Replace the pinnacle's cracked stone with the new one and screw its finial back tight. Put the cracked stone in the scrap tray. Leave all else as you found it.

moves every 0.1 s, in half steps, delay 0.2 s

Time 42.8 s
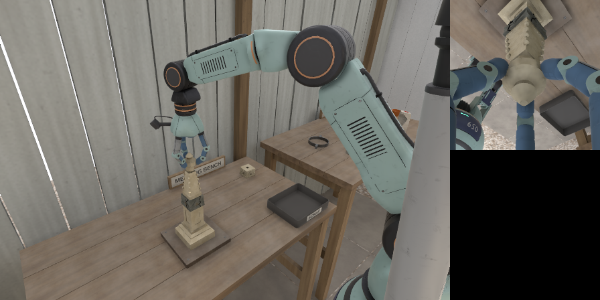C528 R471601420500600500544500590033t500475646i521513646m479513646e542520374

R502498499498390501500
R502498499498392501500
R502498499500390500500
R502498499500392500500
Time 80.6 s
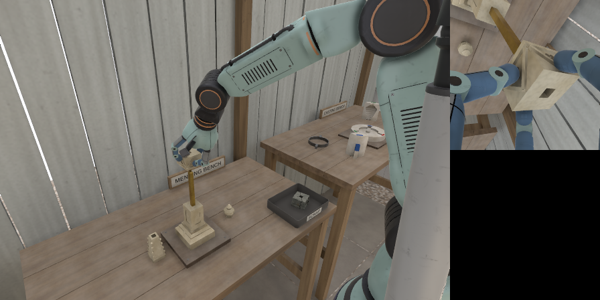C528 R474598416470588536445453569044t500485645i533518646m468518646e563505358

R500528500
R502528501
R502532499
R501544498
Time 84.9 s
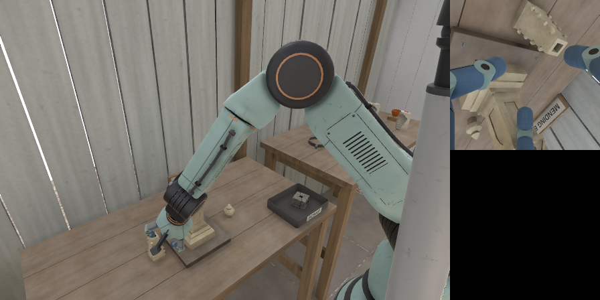C528 R453648391468585541448448567065t500472646i541523647m460523647e526527359

R481534517503500503500
R493518511
hold
hold
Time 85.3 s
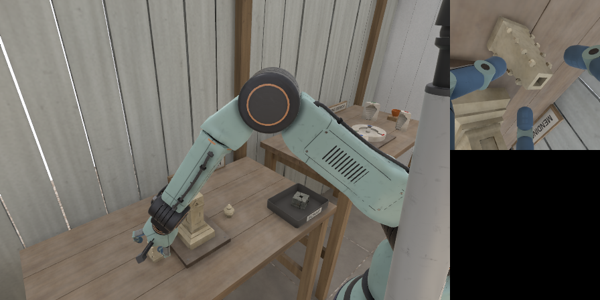C528 R444658396466583544449445566065t500472646i541523647m460523647e517537361

hold
R499512504
R496526507500502500500
R495532509
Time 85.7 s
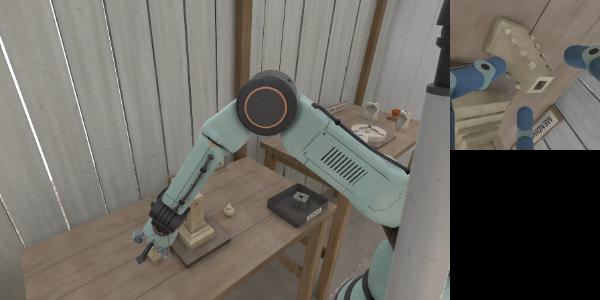C528 R443659396466583544449444566065t500472646i541523647m460523647e517538362

R495530509
R496526507
R496520505
hold
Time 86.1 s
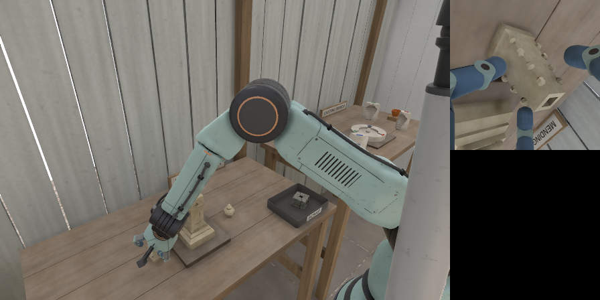C528 R442666398466583544450444566065t500472646i541523647m460523647e513544363

R499502502
R500500500
hold
Rt500504501i495498500m504498500
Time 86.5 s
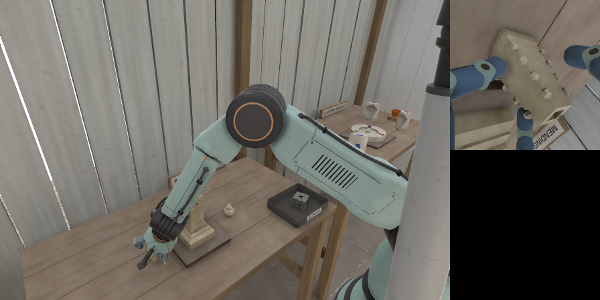C528 R442668399466583544450444566065t500472646i541523647m460523647e513545364

hold
Rt500505500i496498500m504497500
Rt500506500i495497500m504497500
Rt500506500i495497500m504497500
Rt500501500i495497500m505498500
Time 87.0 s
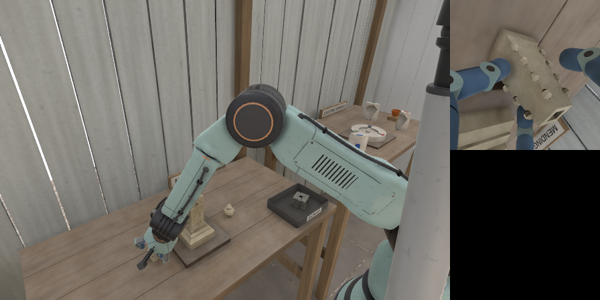C528 R442668399466583544450444566056t500477647i537522647m463521647e513545364

Ri495497500m505498500
Ri495497500m505498500
Ri495497500m505497500
Ri495497500m505497500
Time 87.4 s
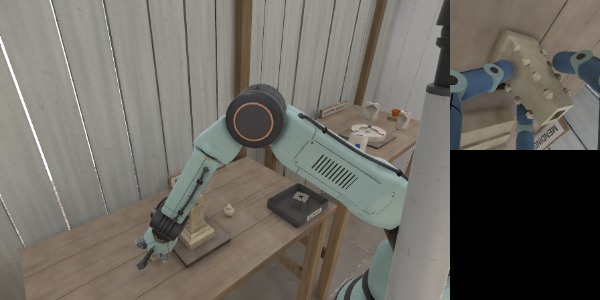C528 R442668399466583544450444566046t500479647i531518647m469518647e513545364

Ri495497500m505497500
Ri495497500m505497500
Ri495497500m505497500
Ri495497500m505497500
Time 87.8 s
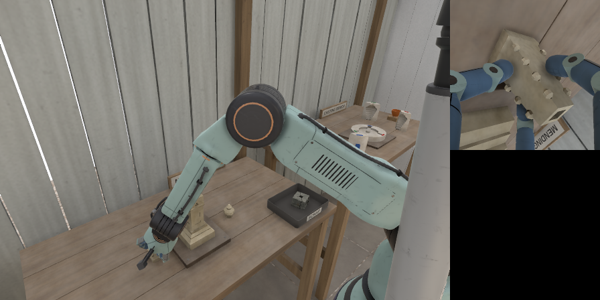C528 R442668399466583544450444566037t500479647i525515647m474515647e513545364

Ri499499499m502499500
Rt500506497i492495496m507496497
Rt500514494i482490491m516491492
Rt500520490i474485485m525486485
R500498500t500518491i472485484m527485484
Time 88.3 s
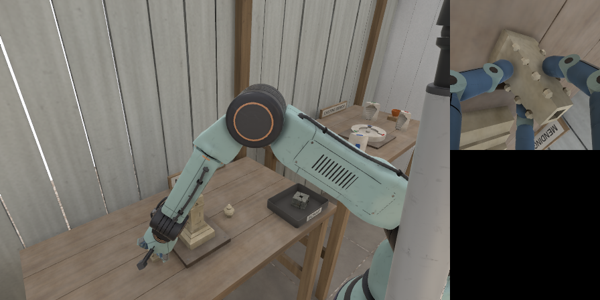C528 R442667399466583544450444566032t500480646i523513647m477513647e513545364

R500488500
R500472500t500515492
R507444504498500499500i473488484m527488484
R517422507m528489484
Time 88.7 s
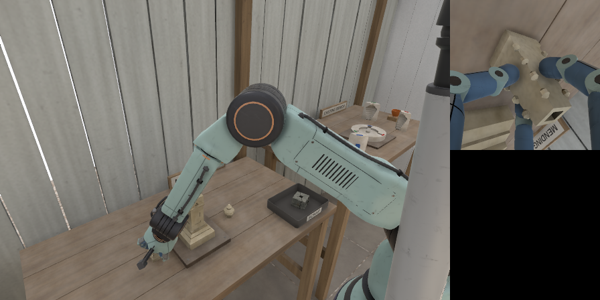C528 R442667399466583544450444566025t500486644i521510646m478510646e513544364

R522406510496500499500
R526402511
R523398513496500499500i472489484m528490485
R521396514494500498500
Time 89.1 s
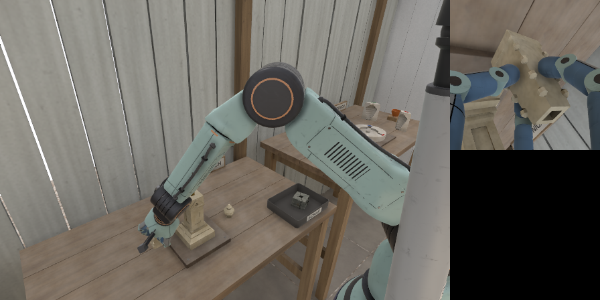C528 R446648400466584542450446567025t500486644i521510646m478510646e525529363

R519394515494500498500
R519396515495500496500
R520396516493498496500t500513493i471490484m528490484
R520396518493498494500
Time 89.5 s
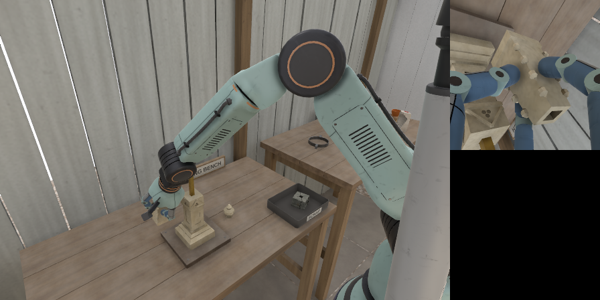C528 R450629403467586540449448569025t500486644i521510646m479511646e535520362

R525398521495500495500
R529400524495500495500
R538404529497500495500
R547412532499500496500i470490483m529490484
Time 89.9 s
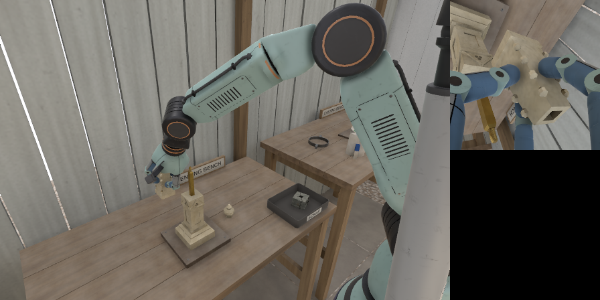C528 R455606407470588536447453571025t500486644i521510646m479511646e547512360

R557432532499500496500
R557456532
R545486525t500512494m529491484
R527510514
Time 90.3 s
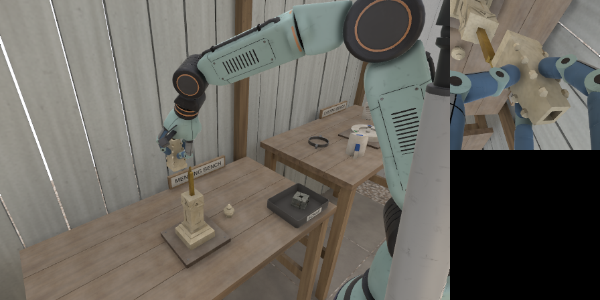C528 R465588414472590534445456571025t500486644i521511646m479511646e558507359

R511512505
hold
R500500500
Rt500511495i470491483m530491484
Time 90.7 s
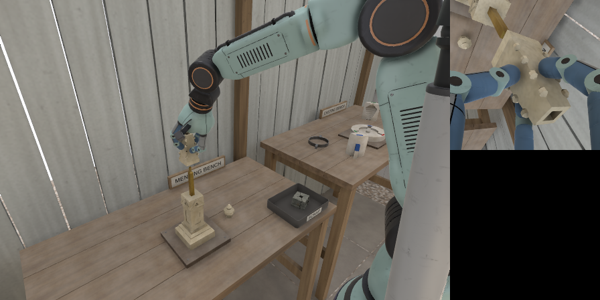C528 R472587418473590534445456571025t500486644i521511646m479511646e563506358

R500502500
R502510501
R502520501
R502526501
R502528501502498501500t500510495i470491483m530492484
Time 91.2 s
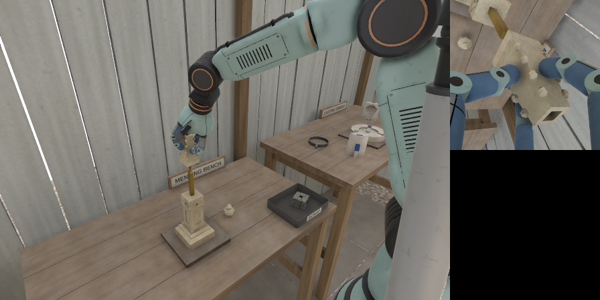C528 R472589418473590534445456571025t500486644i521511646m479511646e562506358

R502526501
R500526500500500500500
R501526498t500509495i470492483m530492484
R501530498
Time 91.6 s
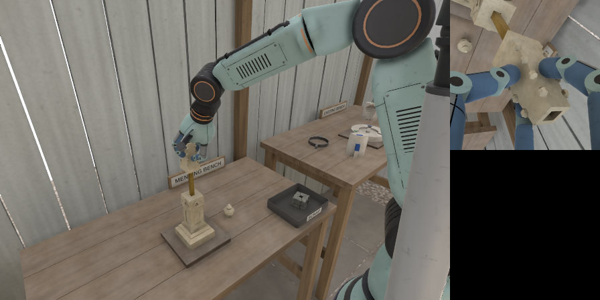C528 R473595418473590535444456570025t500486644i521511646m479511646e560507360

R500538500m530493484
R500546500i469492483
R501556498t500508496
R501560498
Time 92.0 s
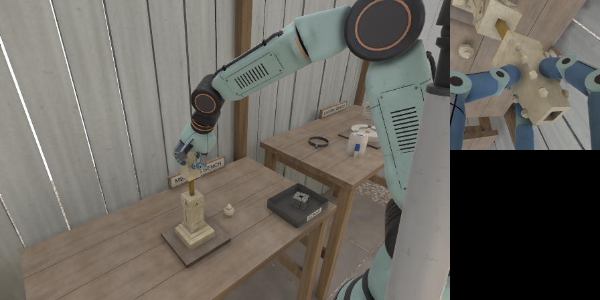C528 R472602418473590534445456571025t500487644i521511646m479511646e558508361

R501552498
R502540499
R502528499
R500518500t500507497m530493484
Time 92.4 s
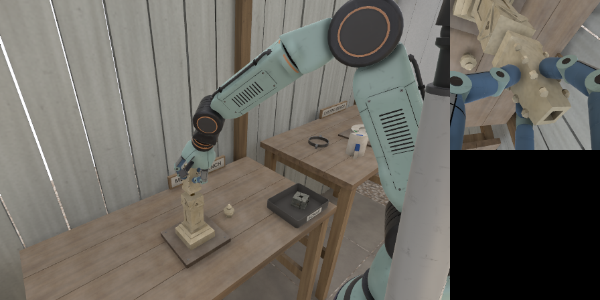C528 R472616418473590534444456571025t500487644i521511646m479512646e553511364

R500510500
hold
hold
R500500500500500500500t500506497i468492482
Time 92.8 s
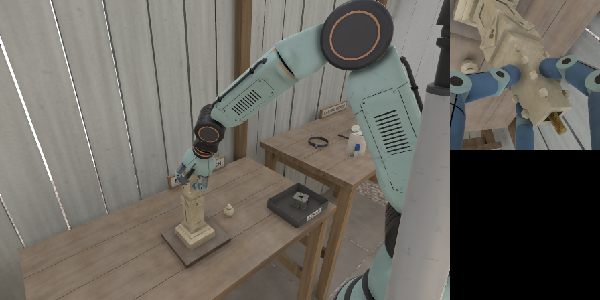C528 R472619417472590534445456571025t500487644i521511646m479512646e552511364

hold
Rm531493483
hold
Rt500505497i468493482
Rm531494483
Rt500505498
hold
Ri470491483m530492484
Rt500502499i485495494m514495494
R500504500t500500499i500500501m500500501
R500504500500502500500t500498500i502501500m498501500
Rt500496500i503502500m497502500
Rt500483501i509506499m491506499
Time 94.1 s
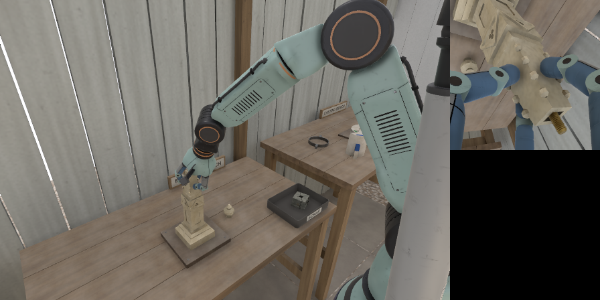C528 R472619417472590535445456571028t500486644i522512647m477512647e552511364

R499502502500502500500t500477502i516511499m483511499
R506498493498498499500t500481502i512507500m489507500
R516494480499494498500t500489501i505503500m496503500
R533492470499486496500
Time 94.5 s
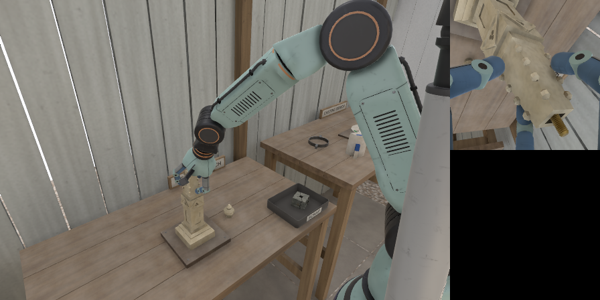C528 R473619417473590535445456571058t500467646i534520646m466520646e551511365

R548494461498478491500
R557504468497474487500
R556518484496472484500
R550532508496470484500
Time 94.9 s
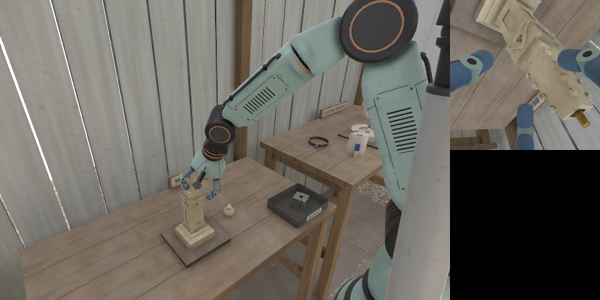C528 R481618410473591531435459564066t500460646i536521646m464521646e557508361

R541540526496468484500
R532544536496466484500
R524544542496466484500
R521544543496466484500
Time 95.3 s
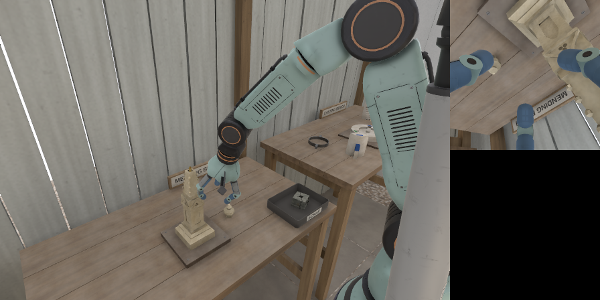C528 R492627414478595522416471545066t500460646i536521646m464521646e558509365

R517544544495466486500
R514544545495466486500
R514542547495466486500
R513542549495466486500
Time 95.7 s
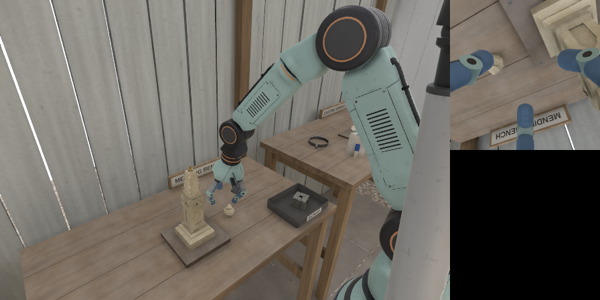C528 R496635422484598514405481525066t500460646i536521646m464521646e554513372

R511544551493466488500
R510546553492464490500
R511548557494464490500
R511550559494466490500
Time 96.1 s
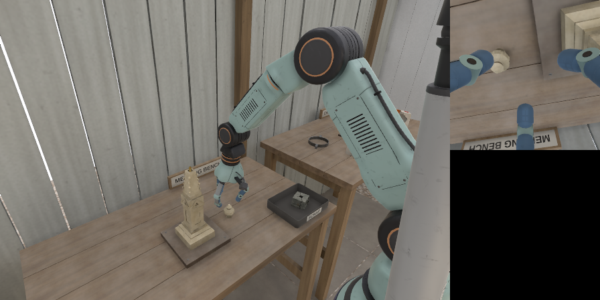C528 R498645433491599506400491500066t500460646i536521646m464521646e548522383

R510556561494468490500
R507552550496474491500
R504544532500482494500
R502526515501490498500
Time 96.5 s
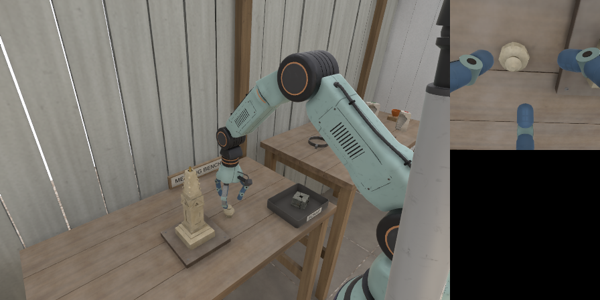C528 R501657446498600500403498476066t500460646i536521646m464521646e543534395

R501510504
hold
hold
R499516502t500505500i496498500m504498500
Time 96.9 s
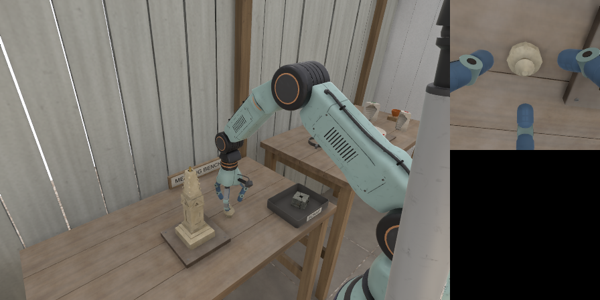C528 R501662449500600500405500469066t500460646i536521646m464521646e541541400

R499532504
R499538504t500505500i496498500m504498500
R497540503i496498500m503497500
R498534501502502501500t500503499i496498499m504497499
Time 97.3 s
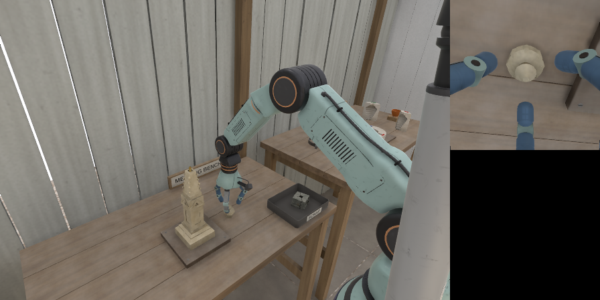C528 R501666449500600500405500469058t500464646i533519646m467519646e540543401

R500524500t500510497i488493496m512493496
R500512500t500503499i496498499m503498499
Rt500507499i490494498m509495498
Rt500494502i506503503m495503503
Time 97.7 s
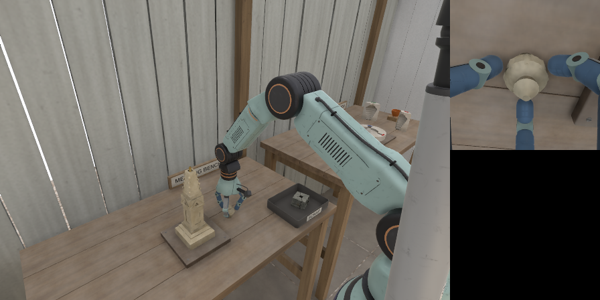C528 R501672450500600500405500470042t500471645i525515644m475514644e539547403

hold
Ri507504502
Rt500501500i499499500m501499500
Rt500504500i495497500m504497500
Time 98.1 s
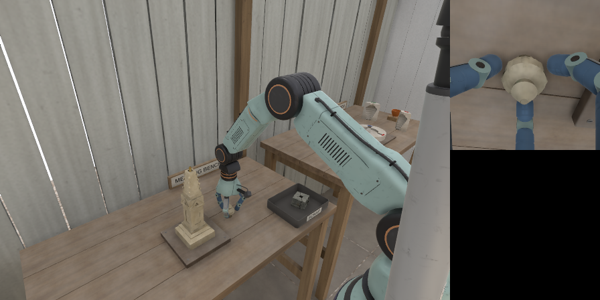C528 R501673450500600501405500470049t500467646i528516647m472516646e538548403

Rt500504500
Rt500504500i495497500m504498500
Rt500504500i495497500m505498500
Rt500504500i495497500m505498500
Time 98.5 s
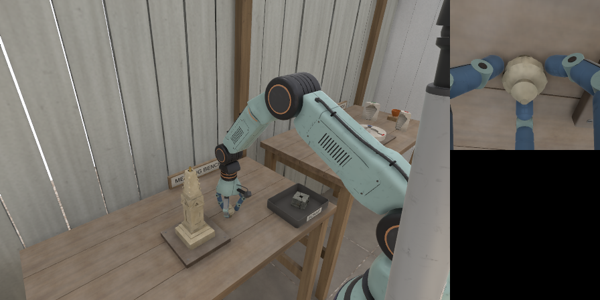C528 R501673450500600501405500470042t500470646i525514647m475514647e538548403

Rt500502500i499500499m502499500
Rt500506498i491495496m508495496
Rt500514494i481489490m518490490
Rt500521490i473484484m526485484
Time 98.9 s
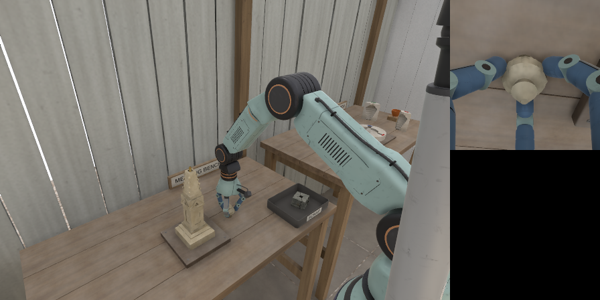C528 R501673450500600501405500470037t500473647i523513647m478513647e538548403

hold
R500490500
R500474500500498500500
R495452496500492500500
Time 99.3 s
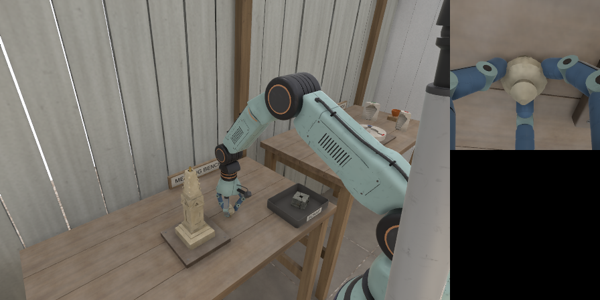C528 R501672450500600501405500470033t500474646i521512646m479512646e539547403

R488430490500484500500
R481414486498476499500
R474404482498468499500
R470404481500464500500
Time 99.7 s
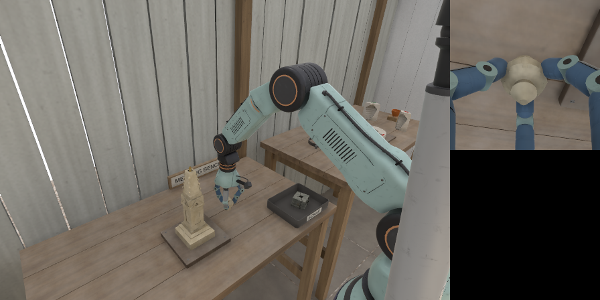C528 R499660448500600501408500462033t500474646i521512646m479512646e540541400

R472410482500462500500
R474416482498462499500
R474418482498462499500
R474422480500462500500
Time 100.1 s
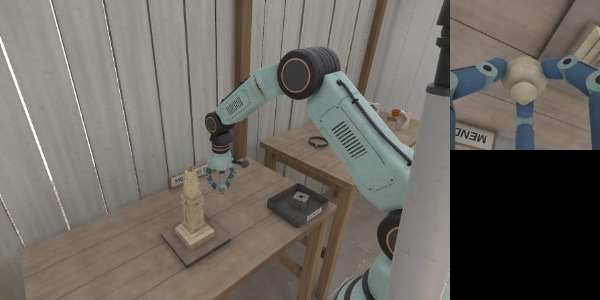C528 R493640444500600501421500438033t500474646i521512646m479512646e542532392

R474424480500462500500
R474422480500464500500
R473424478500464500500
R470424473498462499500
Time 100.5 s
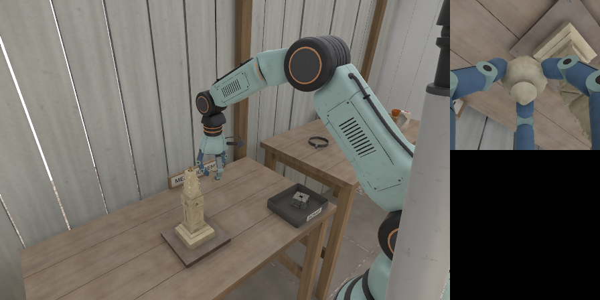C528 R487623440501600501442501418033t500474646i521512646m479512646e544526386

R467424470498462499500
R465422463499462502500
R460422456500464500500
R458430449498468499500
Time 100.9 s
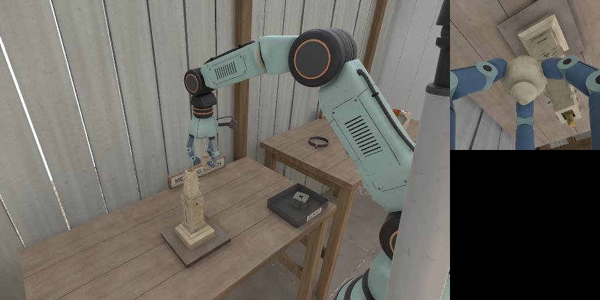C528 R481606434501600501468501405033t500474646i521512646m479512646e545522380

R459448447498472499500
R469476456500480500500
R481504472500490500500
R491512487498494499500
